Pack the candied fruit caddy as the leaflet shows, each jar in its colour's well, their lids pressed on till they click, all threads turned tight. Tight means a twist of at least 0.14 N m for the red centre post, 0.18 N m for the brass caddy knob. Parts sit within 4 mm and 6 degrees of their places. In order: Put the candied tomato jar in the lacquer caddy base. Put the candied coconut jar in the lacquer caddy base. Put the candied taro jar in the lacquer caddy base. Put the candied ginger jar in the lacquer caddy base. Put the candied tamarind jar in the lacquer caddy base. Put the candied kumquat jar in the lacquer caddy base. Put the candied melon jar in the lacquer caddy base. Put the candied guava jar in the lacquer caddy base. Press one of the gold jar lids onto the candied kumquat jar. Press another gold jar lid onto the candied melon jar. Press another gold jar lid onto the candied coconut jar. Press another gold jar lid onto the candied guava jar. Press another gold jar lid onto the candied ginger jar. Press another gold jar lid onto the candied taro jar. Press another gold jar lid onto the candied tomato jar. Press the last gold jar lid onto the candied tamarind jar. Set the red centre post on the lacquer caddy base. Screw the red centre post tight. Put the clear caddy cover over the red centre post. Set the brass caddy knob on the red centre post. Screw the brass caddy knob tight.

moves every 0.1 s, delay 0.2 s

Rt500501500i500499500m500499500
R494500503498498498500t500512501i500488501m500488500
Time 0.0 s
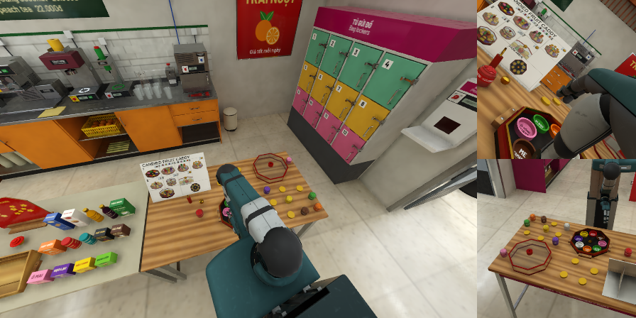C548 R491729334476588541463453580096t515488623i521606624m504606625e489633347 E475548

R485500507494496496500t500512501i500486501
R472499512491493494500t500514501i500487500m500488500
R460498517491490493500t500511500i500495500m500489500
R452498520491489493500t500509501i500495501m500497500
R448498521491489493500t500504500i500496500m500496500
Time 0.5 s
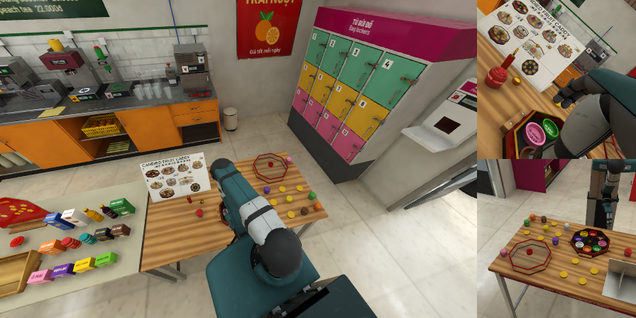C548 R483729337478593530454463581073t515503625i521590625m504592625e484623346 E475548

R447498521491490493500t500508500i500493500m500497500
R447498521492491492500t501519498i500488499m500493499
R448500520492492492500t500504500i500497500m500497500
R448504520492493492500t500492500i500504500m500501500
R452513518492493492500i500507500m500502500
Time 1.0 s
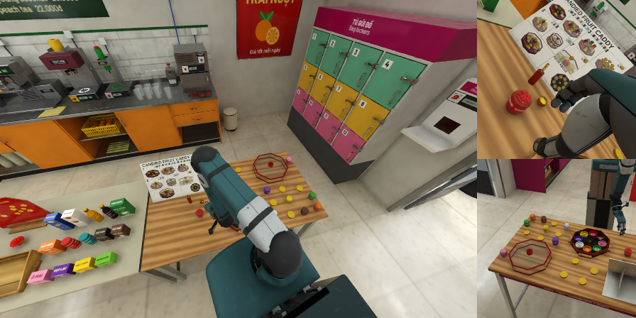C548 R456729348487598513436482575046t516520624i521579625m504584625e473597336 E475548

R458523516492494492500m500501500
R472528511494496494500
R487526505
R497518501
R500508499500500500500
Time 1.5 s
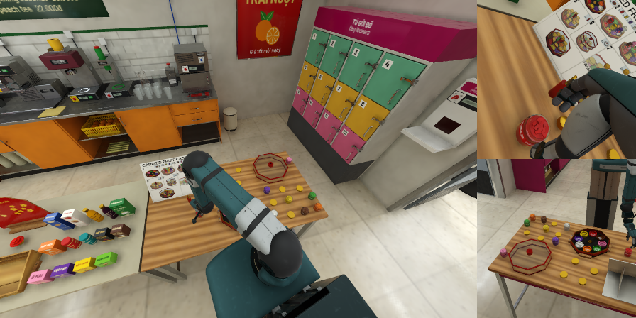C548 R436739356500600500428500569062t515509625i521585625m504585625e467598331 E475548

hold
hold
R500501501
R499505507500501500500
R499511512500502500500
R499517510
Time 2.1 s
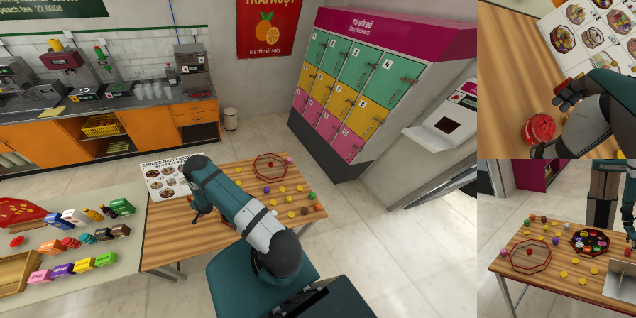C548 R435743356500600500428500569062t515508625i521585625m504585625e466603331 E475548

R500519504
R501513500
hold
hold
R500500500
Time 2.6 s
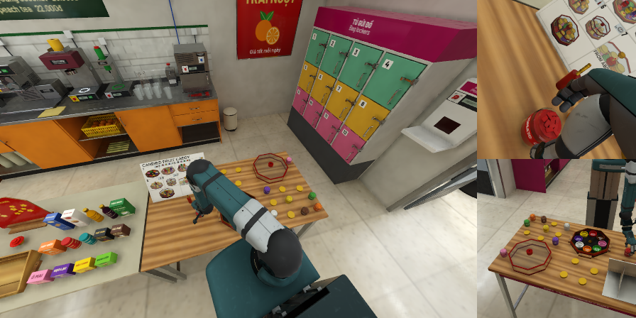C548 R435750359500600500429501570062t515508625i521585625m504585625e467610333 E475548

Rt500506500i500494500m500494500
Rt500512500i500488500m500488500
Rt500512500i500488500m500488500
Rt500511500i500488500m500488500
Rt500501500i500498500m500501500
Rt501509498i500495499m500501499
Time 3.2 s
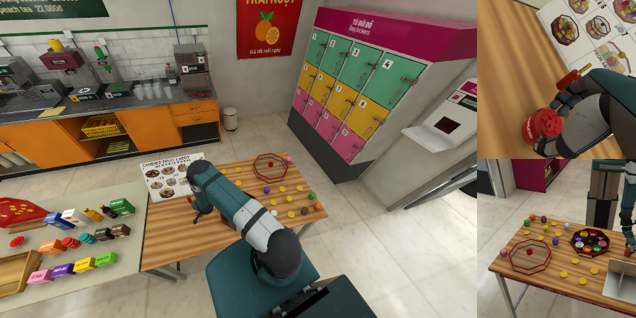C548 R435750359500600500429500570043t515517625i521576626m504575625e467610333 E475548

Rt501518496i499491497m500498498
Rt501519496i499488497m500496498
Rt501520496i499484497m500492499
Rt502519496
hold
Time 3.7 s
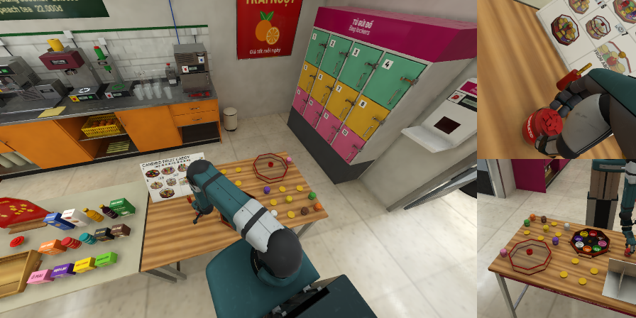C548 R435750359500600500429500570041t515519624i521575625m504574625e467610333 E475548

Ri500485497
hold
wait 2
R500499500
R500496500
R500488500
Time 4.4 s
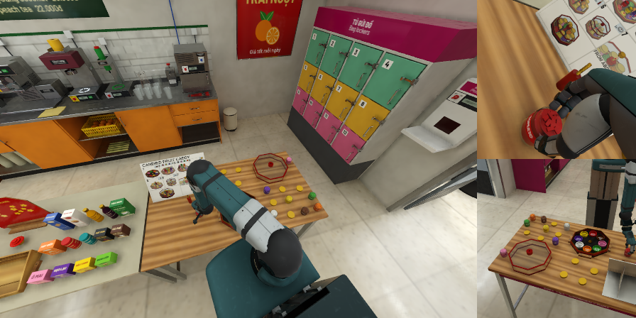C548 R435750359500600500429500570040t515519624i521575625m504573625e467610333 E475548

R502479500
R512470498500502500500
R523464496500503500500
R536470494500505500500
R546481492500507500500
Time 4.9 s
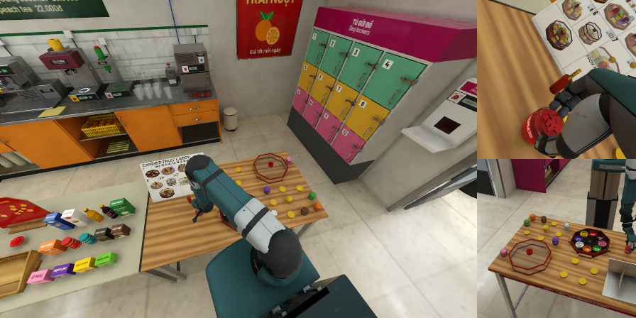C548 R437742359500600500430500571040t515519624i521575625m504573625e468602333 E475548

R551491491500508500500
R553497492500509500500
R554500492500510500500
R554500492500511500500
R555500491499512499500
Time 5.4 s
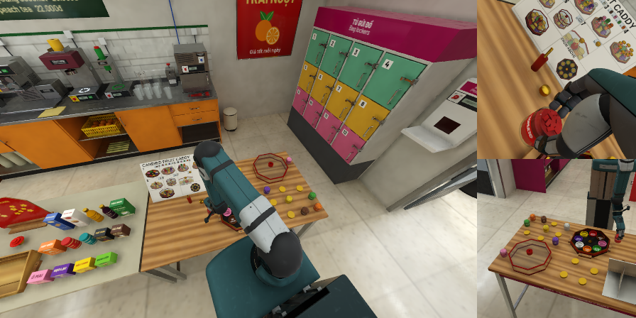C548 R460733355499600501439499580040t515519624i521575625m504573625e477592338 E475548

R555501491499513499500
R555502492500514500500
R554503492500515500500
R552507492500515499500
R547512493500514499500
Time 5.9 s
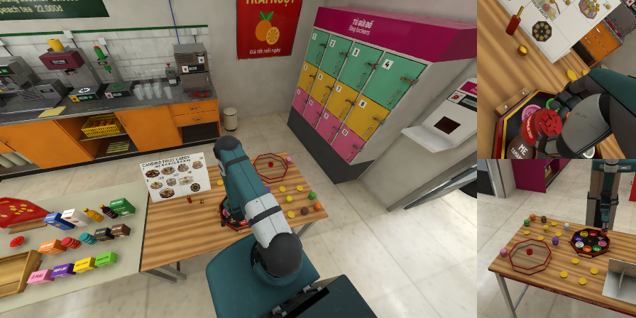C548 R488733350499600500459500591040t515519624i521575625m504573625e493596349 E475548

R533517495500510499500
R517518498500505500500
R506512500500502500500
R502504500
hold
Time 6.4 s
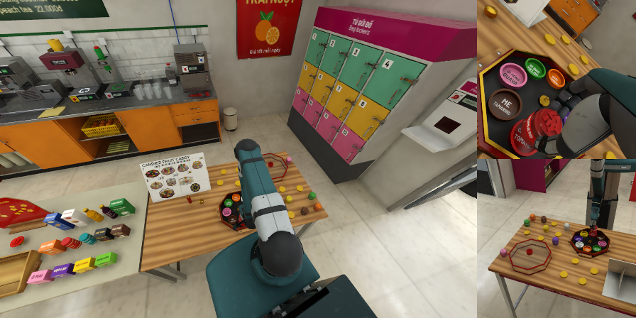C548 R507740347500600500479500598040t515519624i521575625m504573625e509607356 E475548

hold
hold
hold
R501506500
R502512500500500500500
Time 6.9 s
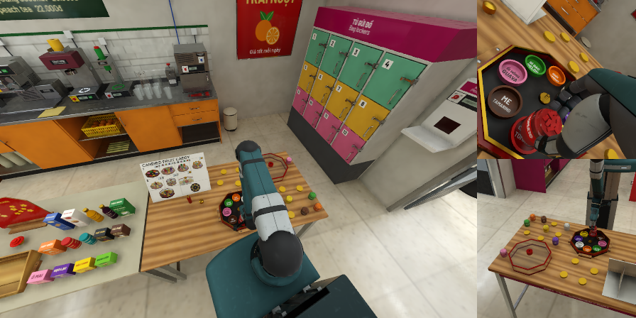C548 R508741347500600500479500598040t515519624i521575625m504573625e510608356 E475548

R501514500
R500512500
R500510500
R500507500
hold
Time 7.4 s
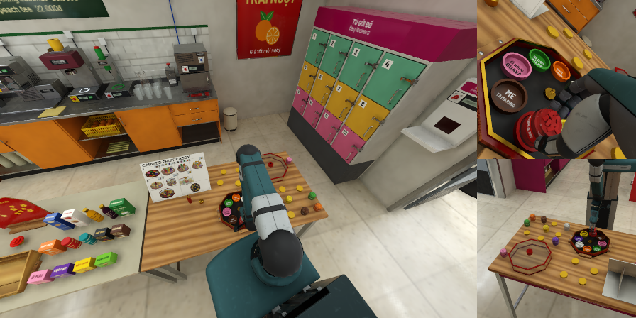C548 R508747347500600500479500598040t515519624i521575625m504573625e510613356 E475548

hold
Rt501515497i499489498m501495498
R501501500t500505499i500496499m500498499
R501500500t500499500i500501500m500501500
R500498500t500497500i500503500m500503500
R500491500t500496500i500505500m500505500
R503483500500501500500t500490500i500511500m500512500
R516479503500506500500t500493500i500508500m500510500
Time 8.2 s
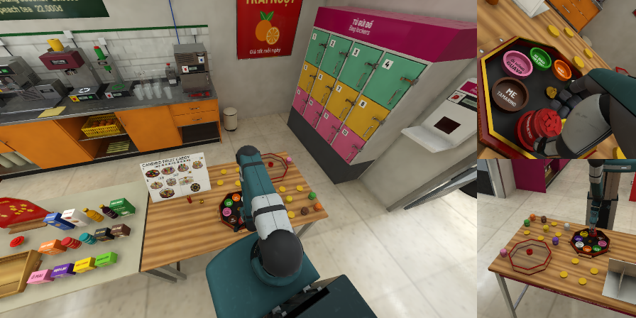C548 R508747347500600500479500598044t516516624i522576625m504574625e510615356 E475548

R530479506500511500500m500506500
R540486509500515500500
R546493510500517500500
R548498510500517500500
R550499510500517499500
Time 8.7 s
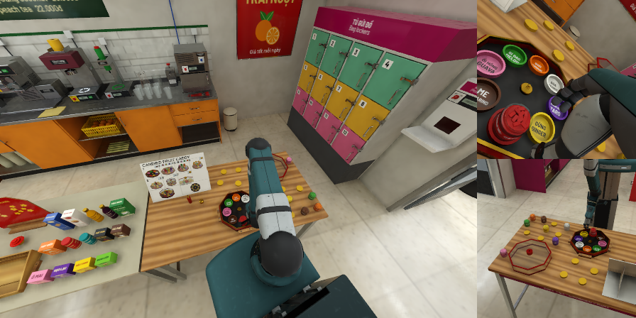C548 R518738349500600500494500600062t515508624i522586625m504585625e522605357 E475548

R552500511500517499500
R553501510500517500500
R552503510500515500500
R548505509500513499500
R534510506500509499500
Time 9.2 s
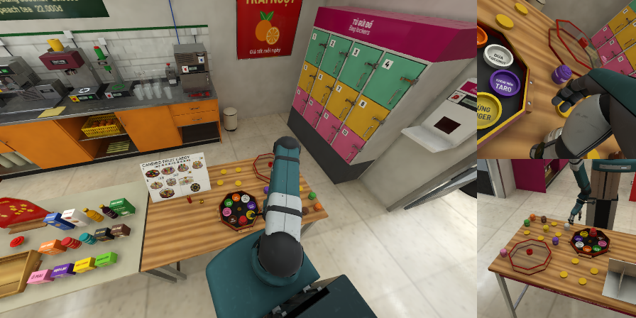C548 R544738355499600500525500597062t515508624i522586625m504585625e548602354 E475548

R520513503500505500500
R509509501
hold
hold
hold
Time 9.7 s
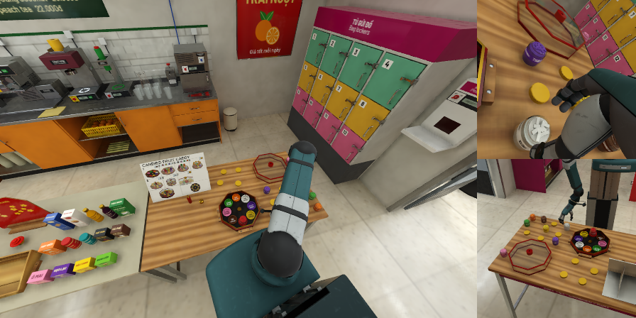C548 R559743358500600500539500592062t515508624i522586625m504585625e560604351 E475548

R500500500
R500502500t500506500i499495500m500495500
R500508500
R499515499t500506500i500495500m500495500
R499517499t500504500i500495500m500495500
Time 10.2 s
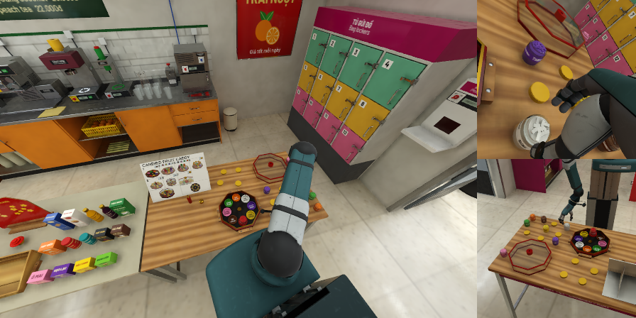C548 R559743358500600500539500592057t516511624i521583625m504583625e560605351 E475548

R500514500t499504500i500495500m500495500
R500509500t499504500i500495500m500495500
R500505499t500504500i500495500m500495500
R500503500t500499500i500498500m500495500
Rt501500500i500499500m500501500
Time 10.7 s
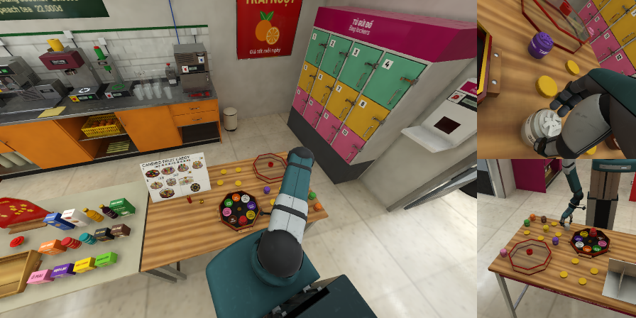C548 R559750358500600500539500592044t515517624i521576625m504575625e560612351 E475548

Rt501508499i500495499m500499499
Rt501517497i500490498m500497499
Rt501521496i500487498m500494499
Rm500494499
R500498500t501520496i499486497m500493498
R500496500
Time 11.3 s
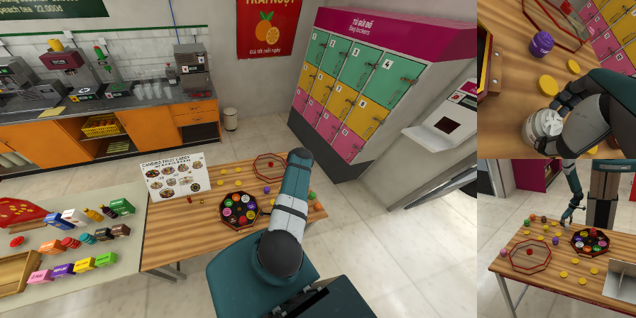C548 R559751358500600500539500592041t515518624i522575625m504573625e560613351 E475548

R500489500t502520496
R497480502500499500500
R487472508500495500500
R476469515500491500500
R465477522500488500500
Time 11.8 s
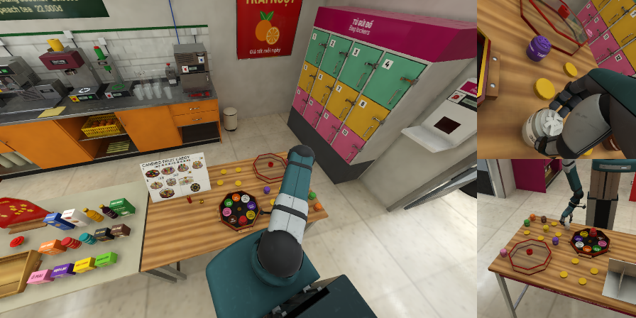C548 R558746358500600500538500592040t515518624i521574625m504573625e560608351 E475548

R458487526500486500500
R454494528500485500500
R453498529500486500500
R453499530500486501500
R452500529500487501500
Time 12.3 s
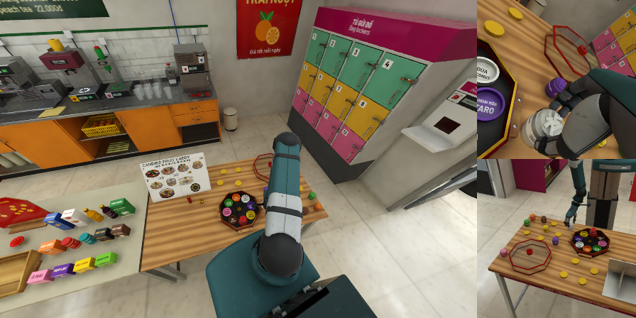C548 R541736369501600500517500599040t515518624i521574625m504573625e542596355 E475548

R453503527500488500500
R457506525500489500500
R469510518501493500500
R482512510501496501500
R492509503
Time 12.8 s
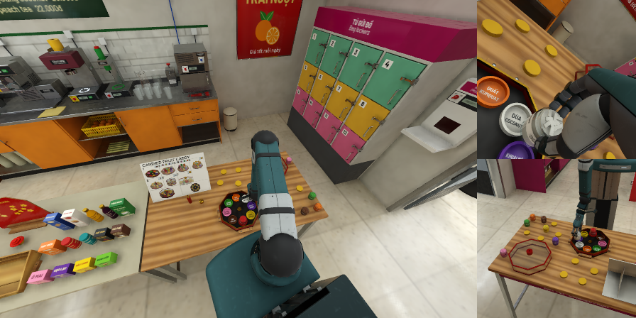C548 R517737384501600500494500600040t515518624i521574625m504573625e523596356 E475548

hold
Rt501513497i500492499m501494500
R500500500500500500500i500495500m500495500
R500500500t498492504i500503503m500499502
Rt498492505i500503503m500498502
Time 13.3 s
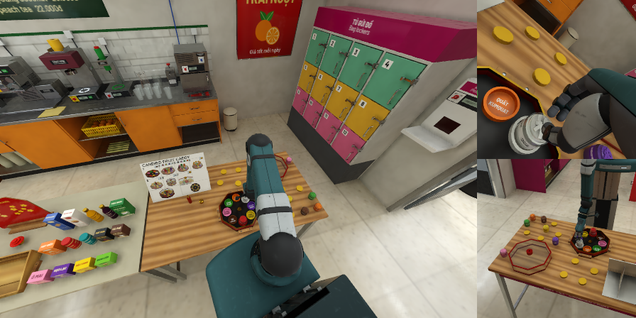C548 R512741387500600500490500600010t517538620i521560623m504566623e519600357 E475548

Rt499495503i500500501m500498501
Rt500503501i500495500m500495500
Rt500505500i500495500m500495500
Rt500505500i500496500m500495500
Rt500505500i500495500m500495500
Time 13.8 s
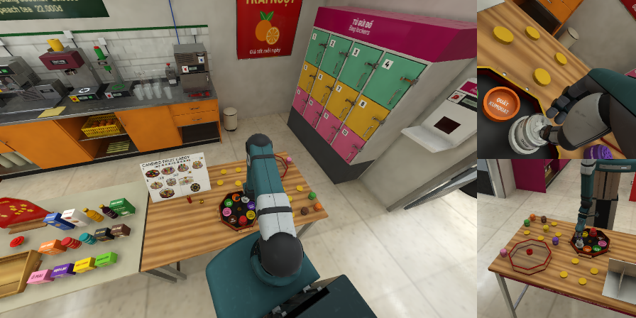C548 R512741387500600500490500600012t515534624i521560625m504561625e519600356 E475548

Rt500505500i500495500m500495500
R502496501t500486500i500514500m500513500
R504489502500501500500t500474500i500529500m500521500
R514486506500504500500t500471500i500525500m500526500
R529489512500507500500i500518499m500519500
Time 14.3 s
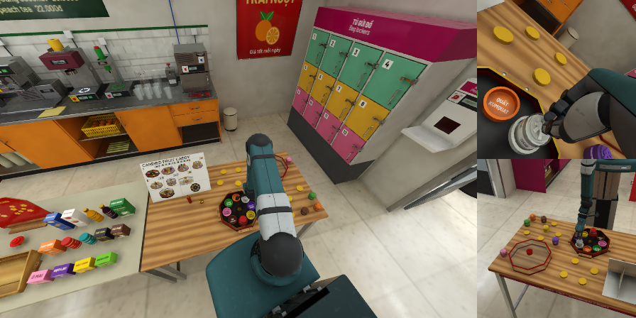C548 R513740387500600500490500600004t515537625i521556626m504557625e520600356 E475548

R540493516500510500500
R545497518499511500500i500504500m500504500
R548499519500511500500
R548500519500510500500
R547504518500510500500
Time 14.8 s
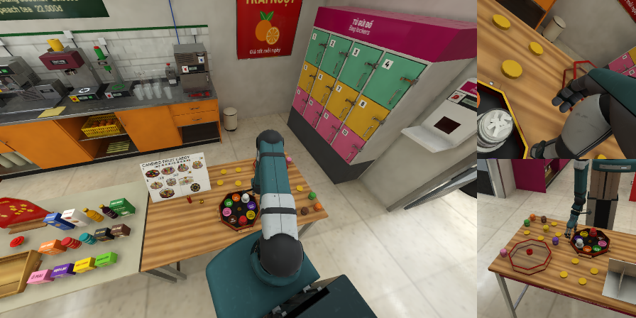C548 R528736393500600500504500600061t515509625i521585625m504585625e530595356 E475548

R545509517500509500500
R536513513500506499500
R521516507500503499500
R509513503
R503507501501501500500
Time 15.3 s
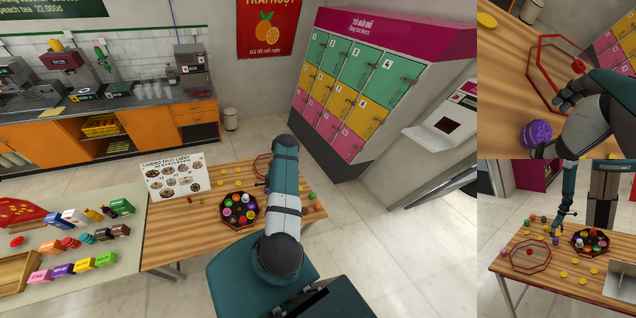C548 R550739403500600499520501598062t515508625i521586626m504585626e544600355 E475548

hold
hold
hold
R501508500t500504500i500496500m500495500
R502515501
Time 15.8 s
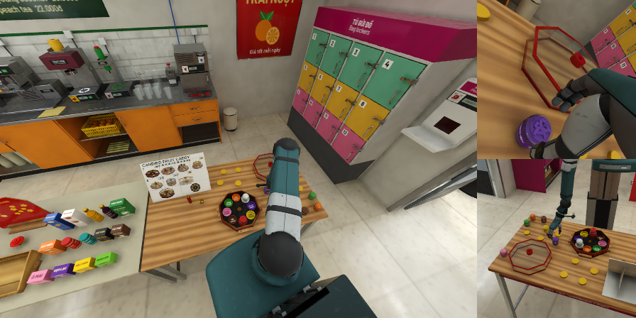C548 R552743404500600500522500598062t515508625i521586626m504585626e546604355 E475548

R502517501t500504500i500496500m500495500
R501514500500500500500t500504500i500496500m500495500
R500510500i500495500m500494500
R500505500t500504500i500495500m500494500
R500502500t500504500i500495500m500494500
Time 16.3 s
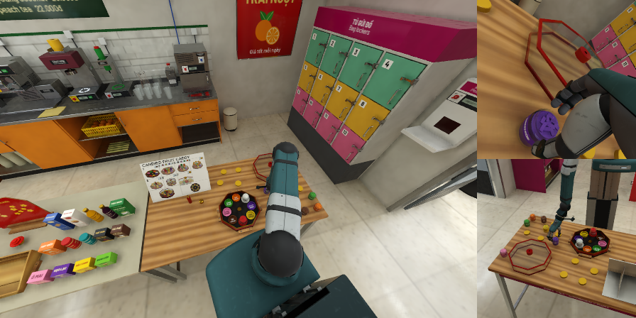C548 R553749404500600500522500598052t515513625i521581626m504579626e546610356 E475548

Rt500504500i500494500m500494500
Rt500499500i500497500m500499500
Rt500508499i500496499m500498499
Rt501516497i500492498m500496498
Rt501522495i500488497m500494498
R500499500
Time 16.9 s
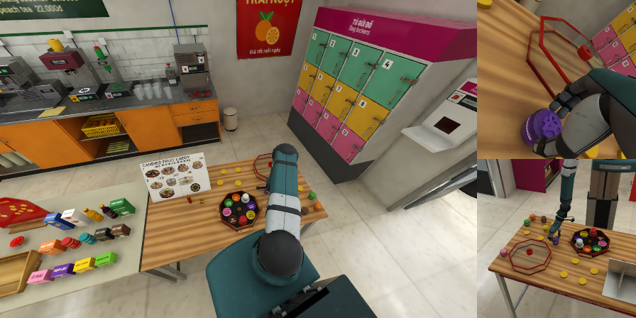C548 R553750404500600500522500598042t515516625i521574626m504572626e546612356 E475548

R500496500t501521496i499486497m500492498
R500488500
R498480498
R490472490500498500500
R480470480500496500500
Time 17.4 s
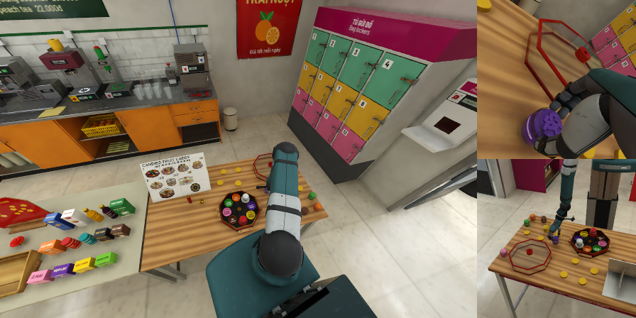C548 R553747404500600500522500598040t515518624i521574625m503572625e546610356 E475548

R471476471500495500500
R465487465499494500500
R462495463499493500500
R461500463500492500500
R462503464500491500500
